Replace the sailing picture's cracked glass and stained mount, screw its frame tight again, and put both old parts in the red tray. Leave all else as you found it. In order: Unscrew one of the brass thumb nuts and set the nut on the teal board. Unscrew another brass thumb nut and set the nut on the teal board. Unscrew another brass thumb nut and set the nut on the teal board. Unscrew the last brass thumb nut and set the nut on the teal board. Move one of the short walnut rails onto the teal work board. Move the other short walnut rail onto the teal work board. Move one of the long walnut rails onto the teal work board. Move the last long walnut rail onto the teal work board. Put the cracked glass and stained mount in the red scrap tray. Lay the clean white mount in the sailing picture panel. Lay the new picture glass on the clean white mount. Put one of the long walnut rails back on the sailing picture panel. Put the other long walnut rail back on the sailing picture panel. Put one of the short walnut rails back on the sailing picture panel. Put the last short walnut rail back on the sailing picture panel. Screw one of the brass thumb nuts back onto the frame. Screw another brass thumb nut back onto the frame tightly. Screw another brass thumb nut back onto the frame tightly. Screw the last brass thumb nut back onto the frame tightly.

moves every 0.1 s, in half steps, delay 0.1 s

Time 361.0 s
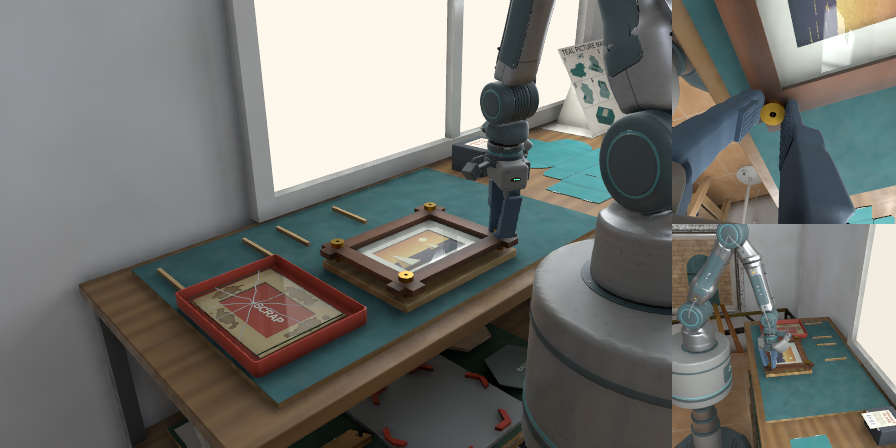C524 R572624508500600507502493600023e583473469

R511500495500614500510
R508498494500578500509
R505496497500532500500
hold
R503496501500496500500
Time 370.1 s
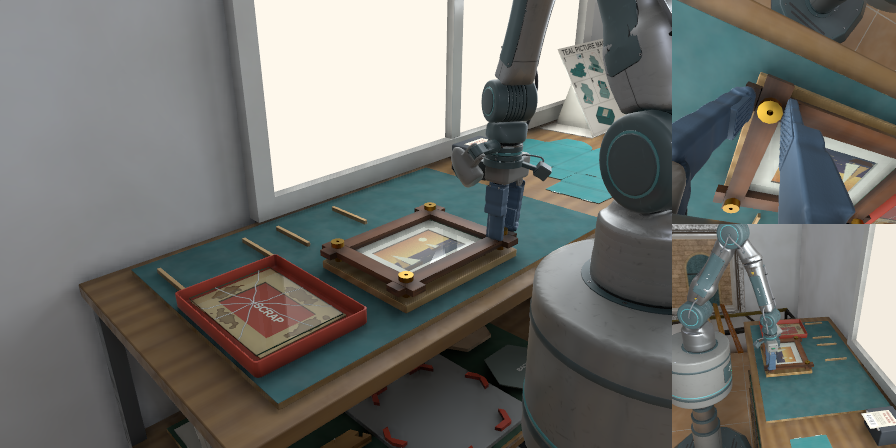C524 R569624502496600496434494425032e583473470

R515498495498382501500
R514498498500382500500
R516498501500384500500
R513498505500384500500
R512498507500382500500
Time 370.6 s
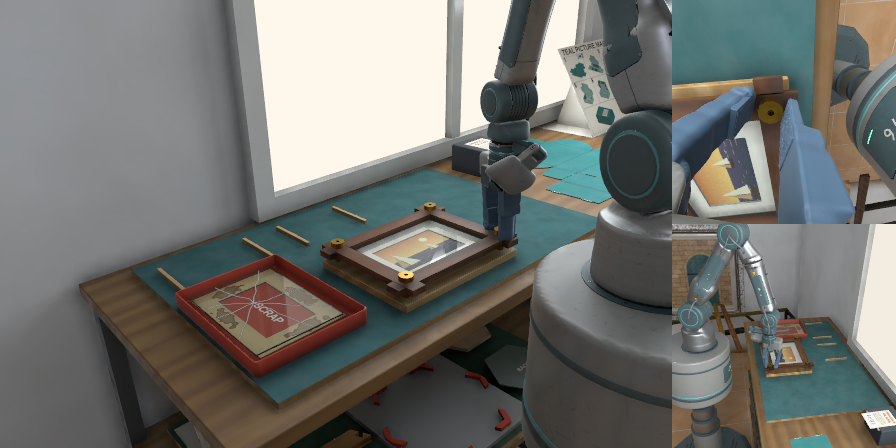C524 R573624502502600494538494408032e583473470

R509498509500382500500
R508498512500382500500
R504498514502384499500
R502498513502388499496
R499498507500426500500
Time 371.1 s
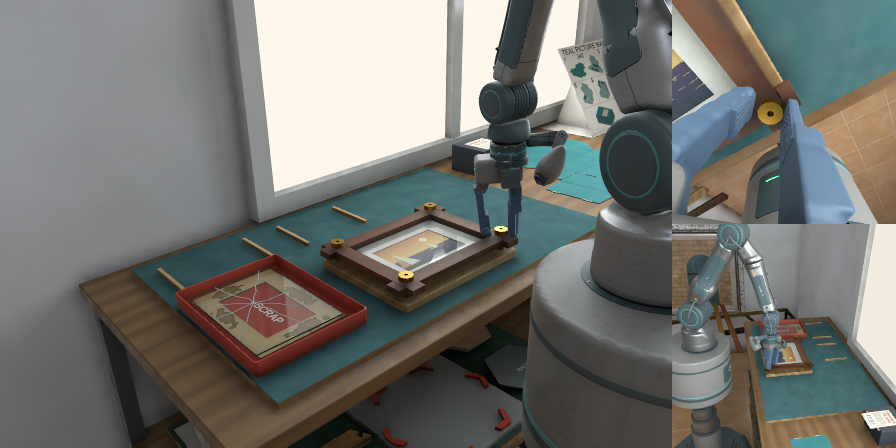C524 R575624505506600499600494493032e583473470

R496498502500474500487
hold
R499498498
R499498498500500500500
hold
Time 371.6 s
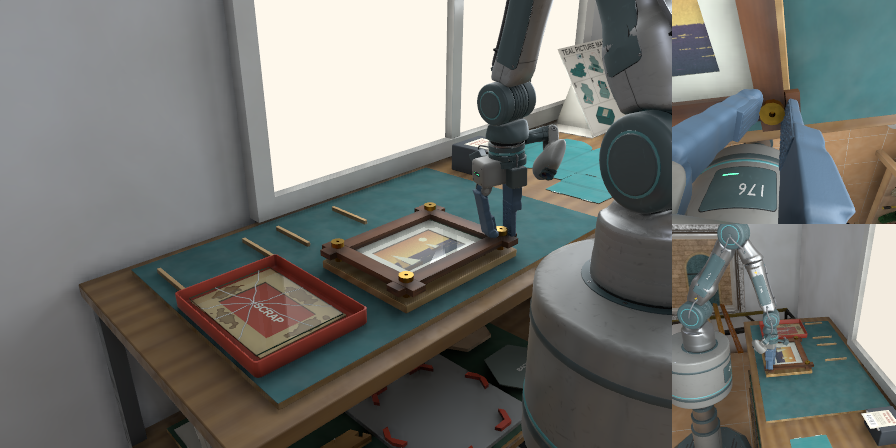C524 R575624506506600501597494525024e582473470

R499498498500500500490
hold
hold
R500498491500550500500
R500498487500600500500
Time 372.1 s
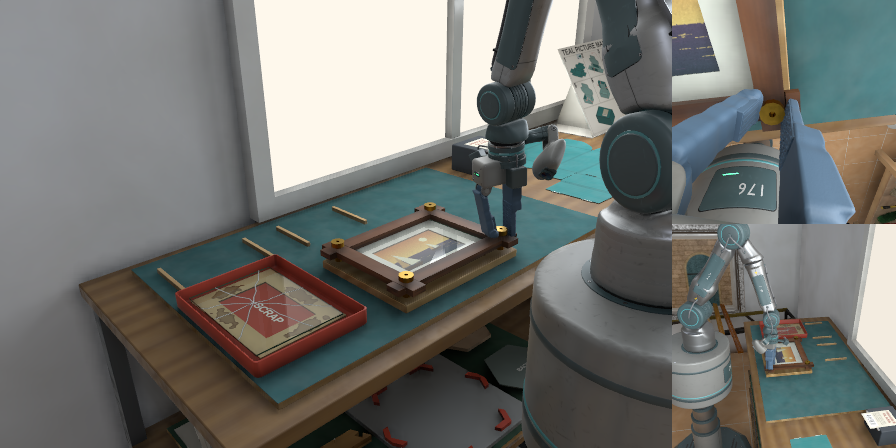C524 R575624506506600501597494522024e582473470

R498498486500618500500
R495498485502618499500
R491498486502616499500
R490498489500616500500
R487498491500618500500
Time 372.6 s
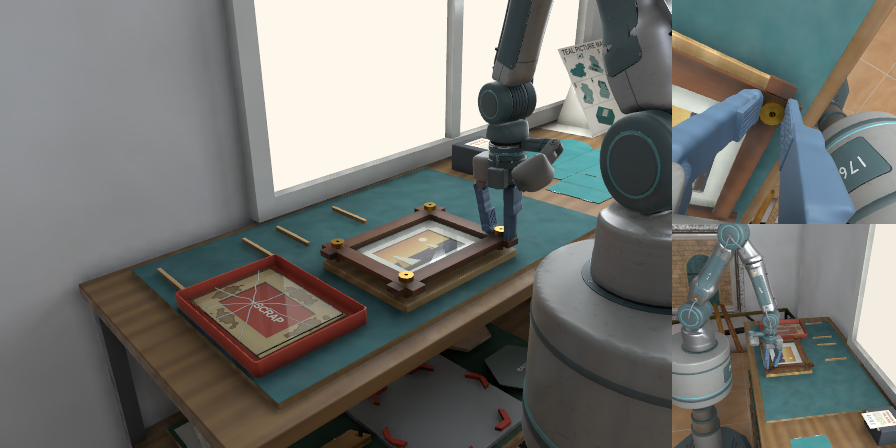C524 R574624502503600495555494417024e583473471

R486498493500618500500
R486498498500618500500
R485498501501618502500
R486498504501616502500
R489498505500616500500
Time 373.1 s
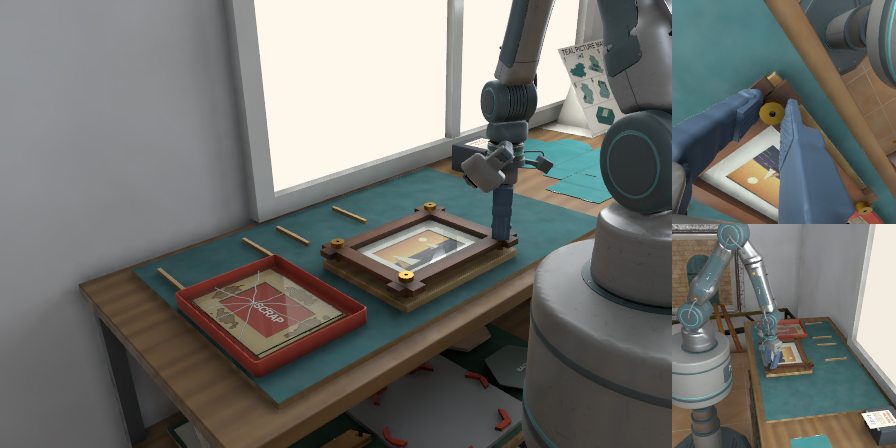C524 R570625502497600495450494414023e583473471

R492498506500618500500
R493498508502618499500
R495498509502618499500
R498498510500616500500
R501498511500616500500
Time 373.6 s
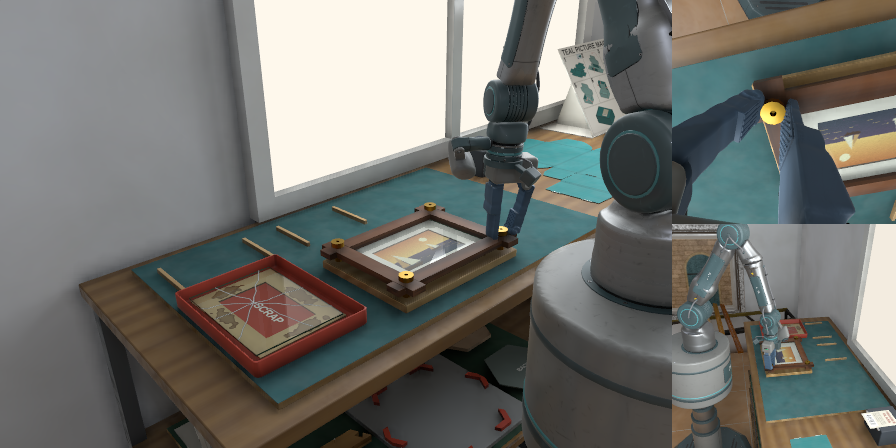C524 R569625505494600501400494506023e583473470

R502498510500618500500
R506498508500614500500
R508498507499610498500
R509498505499608498500
R508498503502606499500
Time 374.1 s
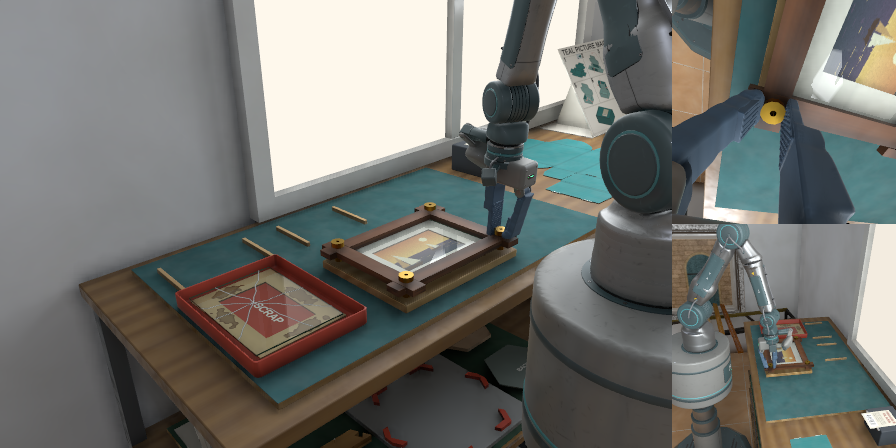C524 R570625508497600505447494585023e583473470

R510498502502606499500
R511498499502608499500
R510498498499610498500
R511498495499614498504
R508498494501594497510
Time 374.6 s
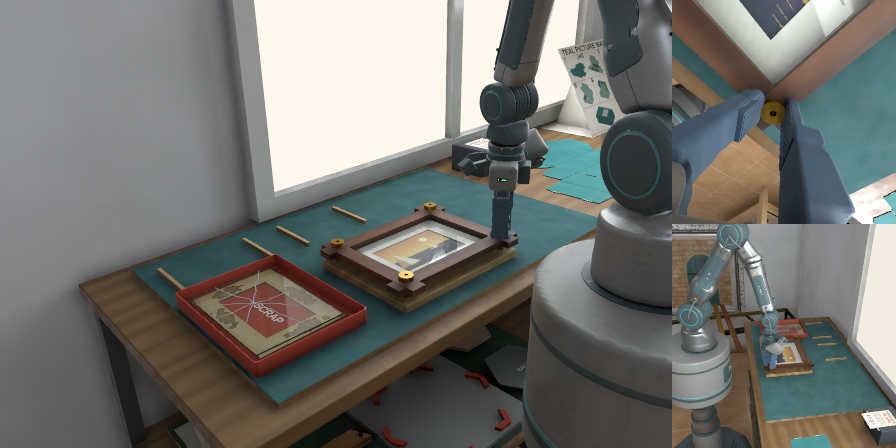C524 R573625508502600505544495590023e583473470

R505498497501550497509
hold
hold
hold
R502498499
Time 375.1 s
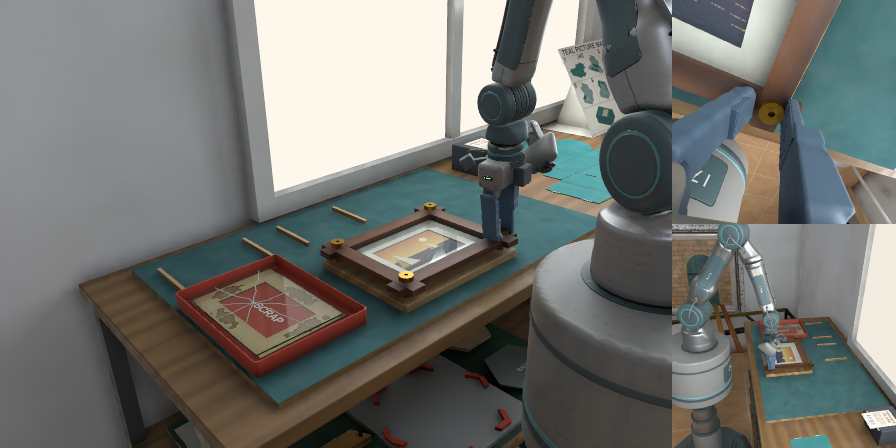C524 R574625508505600504571494570032e582473470

R501498502500478500500
R495498504500432500500
R488498503500396500500
R486498502498386501500
R485498501498388501500
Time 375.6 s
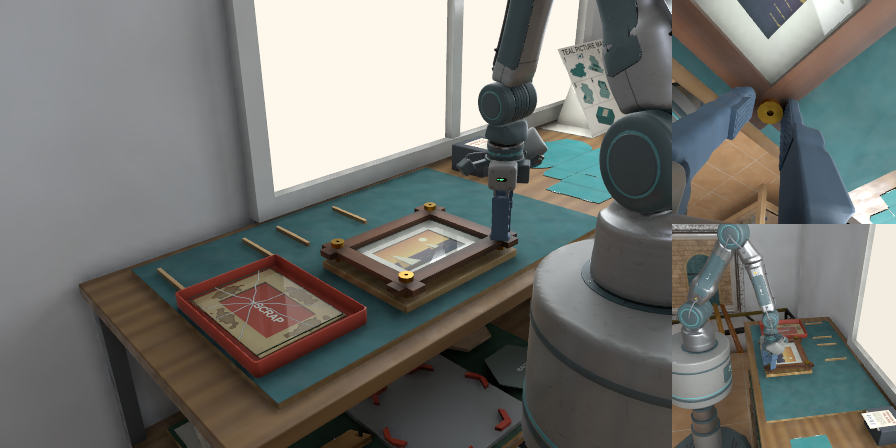C524 R572624509502600506513494599032e583473470

R488498497501390502500
R488498493501392502500
R489496490500392500500
R489498490500392500500
R491498486499388503500
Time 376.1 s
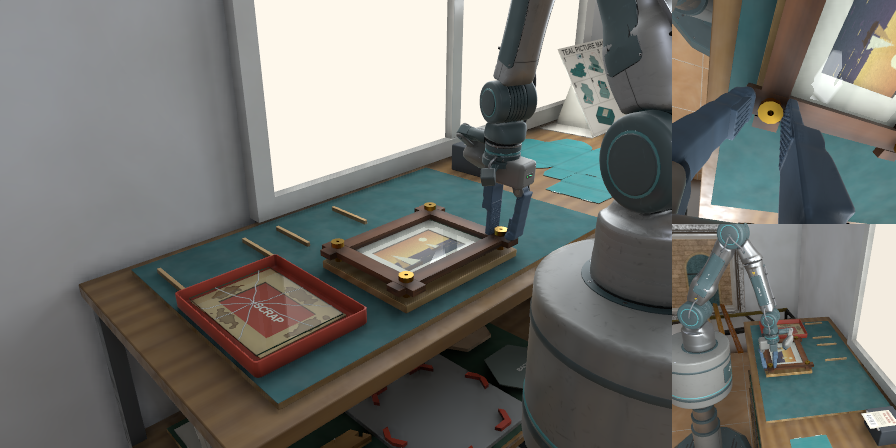C524 R569624508497600505429494571032e583473470

R495498485499384503500
R497498484500382500500
R500498482500382500500
R503498483498382501500
R508498485498382501500
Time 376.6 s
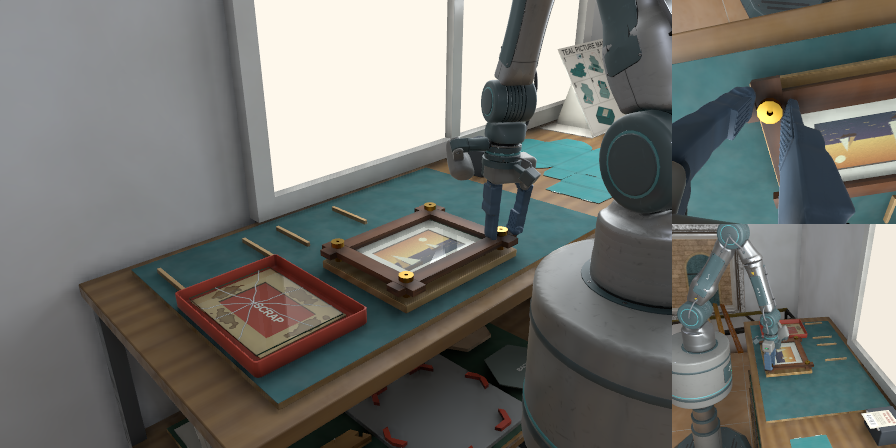C524 R568624504494600498409494460032e583473470

R509498487500382500500
R513498490500382500500
R514498491498382501500
R515498495498384501500
R515498499500384500500
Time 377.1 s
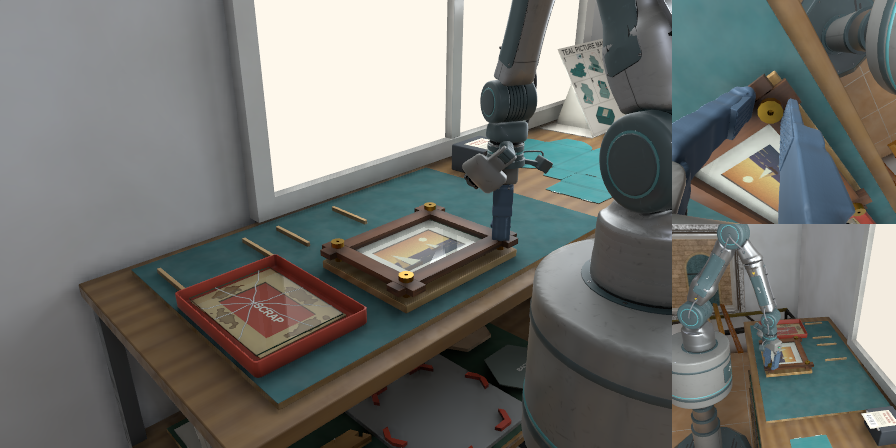C524 R571624501499600494484494401032e583473470

R516496501500382500500
R513496505500382500500
R512498507500382500500
R509498509500384500500
R508498512500384500500
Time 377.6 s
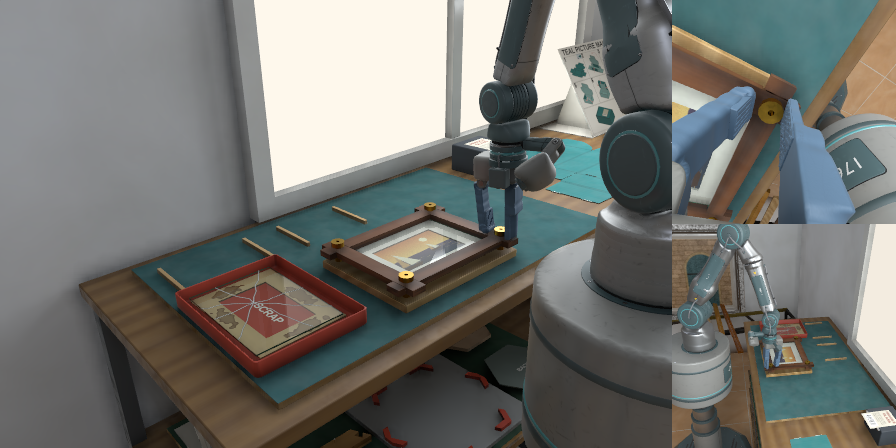C524 R575624503505600496581494442032e583473470

R504498514500382500500
R502498513500388500496
R499498507500428500500
R498498501502472499485
R496500497
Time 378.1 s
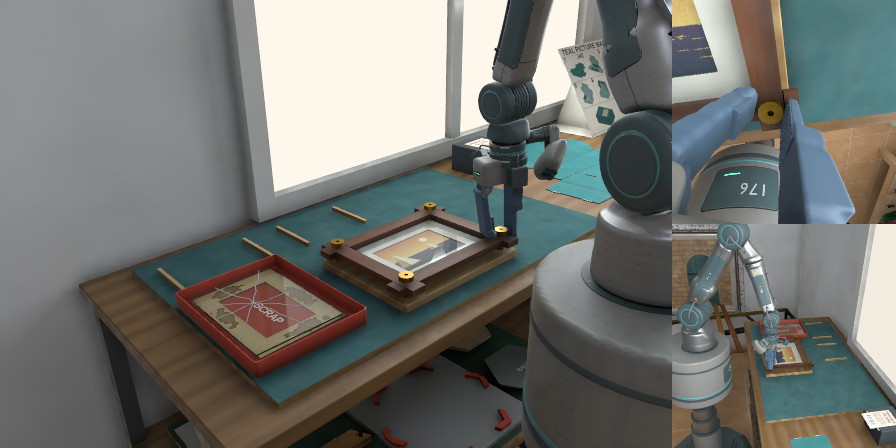C524 R575624506506600501596494526024e583473470

hold
hold
R498498496498502501491
hold
R498498496500500500500
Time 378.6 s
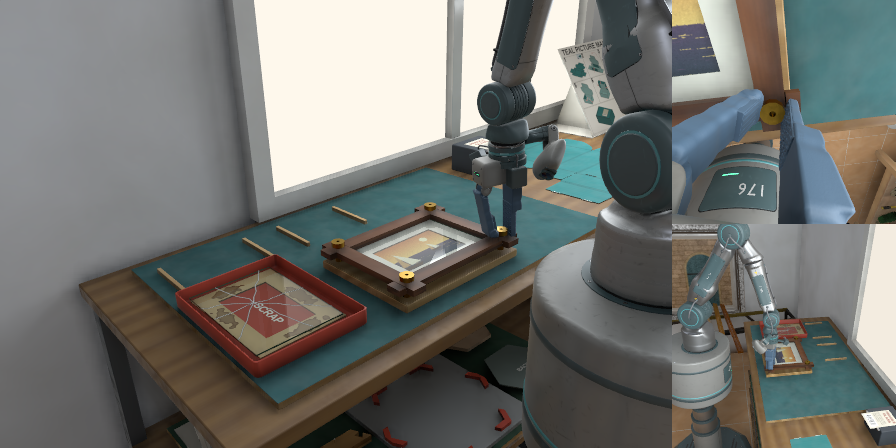C524 R575624506506600501597494525023e582473470

hold
R501498497
R500498496500506500500
R501498493500542500500
R500498487500584500500
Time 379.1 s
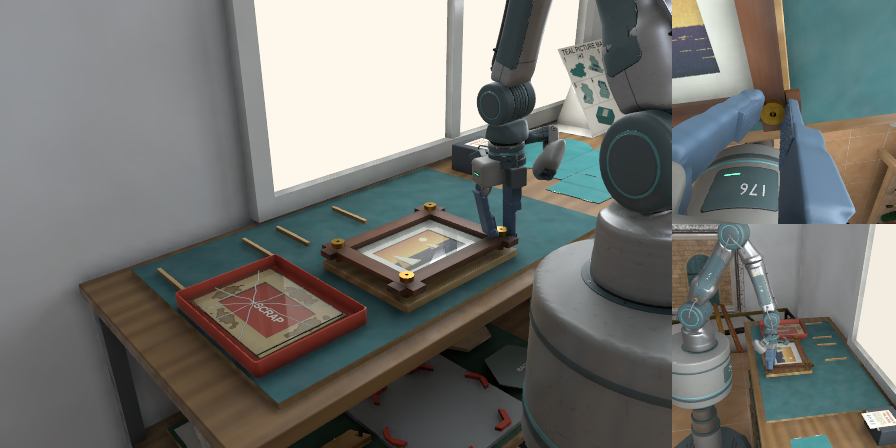C524 R575624506506600501598494520023e582473470

R498498486500606500500
R495498485500612500500
R493498486500612500500
R491498486500610500500
R489498490500610500500
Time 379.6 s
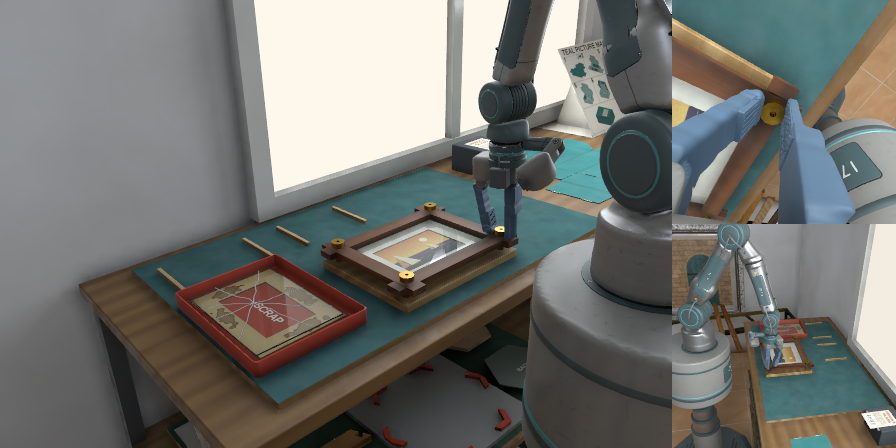C524 R574624503503600495563494423023e583473471

R487498491500612500500
R486498493500612500500
R485498496500612500500
R487498500500612500500
R486498502500610500500
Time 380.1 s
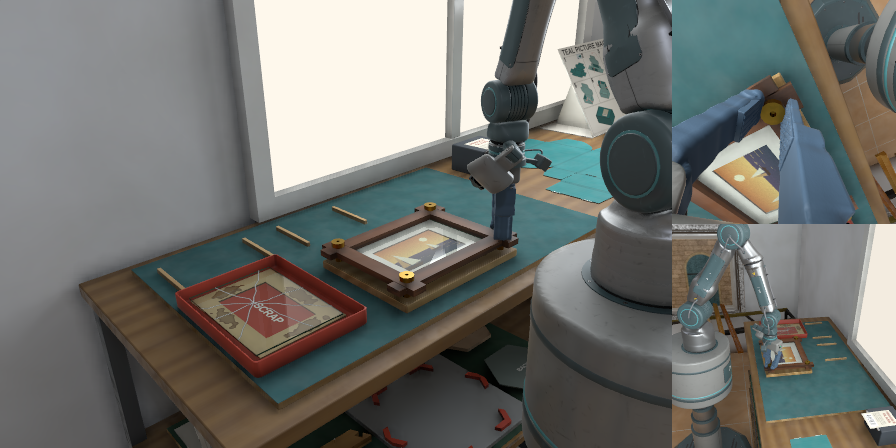C524 R571624502498600494475494403023e583473471

R486498504500610500500
R489498505500612500500
R491498509500612500500
R494498510502610499500
R496498511502612499500
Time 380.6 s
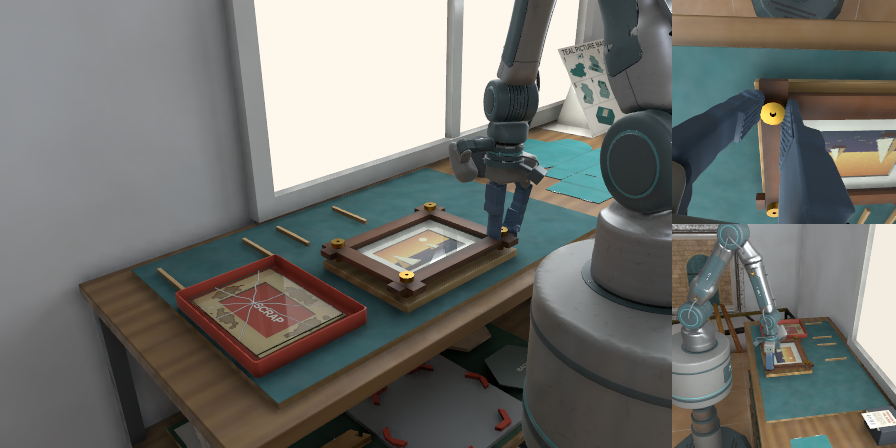C524 R569625504494600498404494473023e583473471

R499498512502612499500
R501498511500612500500
R504498509500612500500
R506498508502610499500
R508498507502608499500
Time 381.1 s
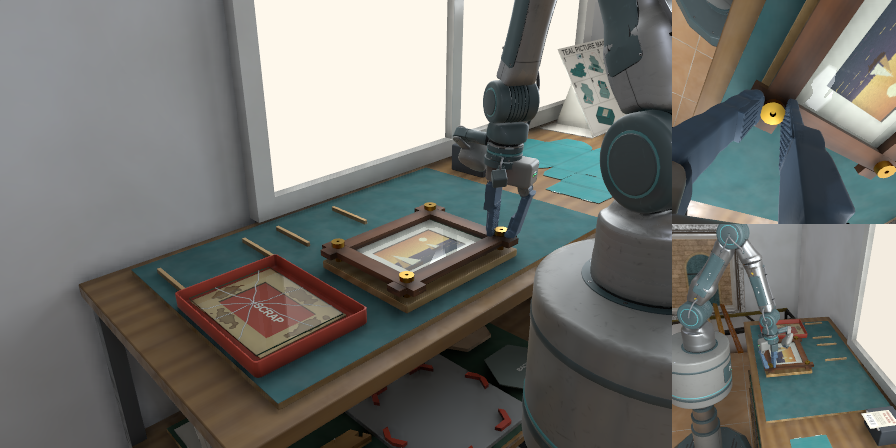C524 R570625507496600504428494569023e583473470

R509498505500606500500
R510498502500606500504
R511498499502608499500
R512498497501610497500
R509500496499580498490
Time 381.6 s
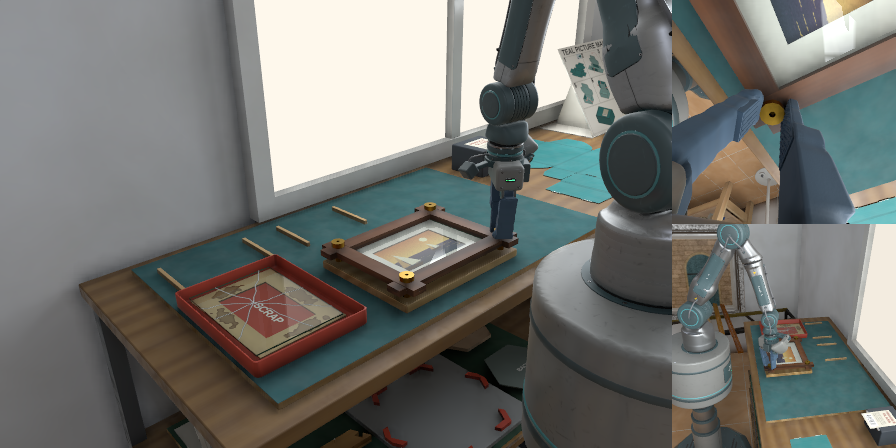C524 R572624508501600506518494598024e583473470

R506500495500536500490
R503500496500510500490
hold
hold
hold
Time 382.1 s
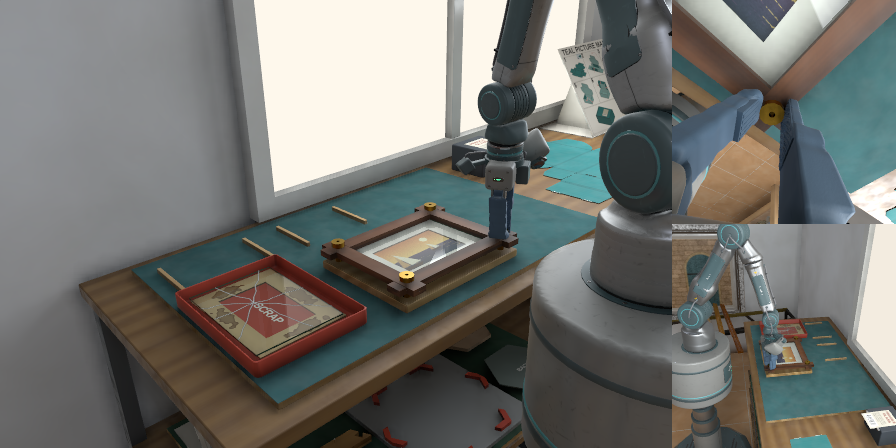C524 R573624508503600505543494590024e582473470

hold
R504500494500538500500
R507500492500572500500
R506500493500554500500
hold
hold
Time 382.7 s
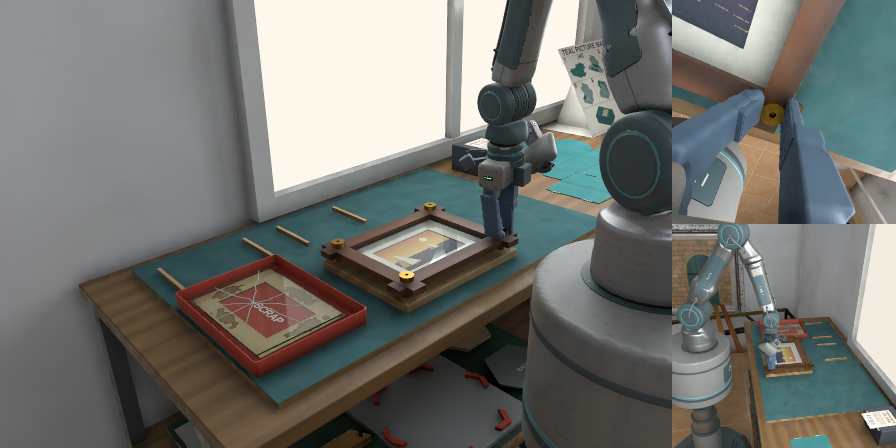C524 R574625508504600504570494571023e582473470

hold
R503498496500502500511
hold
hold
R503498496
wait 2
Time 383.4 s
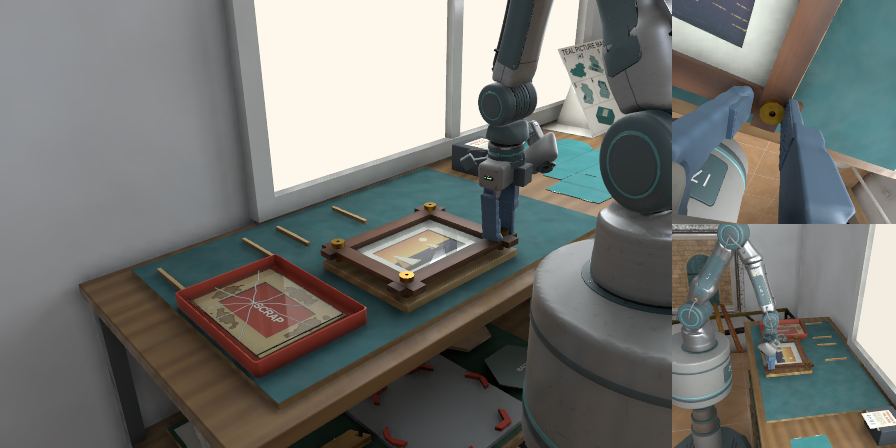C524 R574625507504600504571494570034e583473470

R502498499500500500504
R503496501
R503482501
R499460498
R495446494500486500500
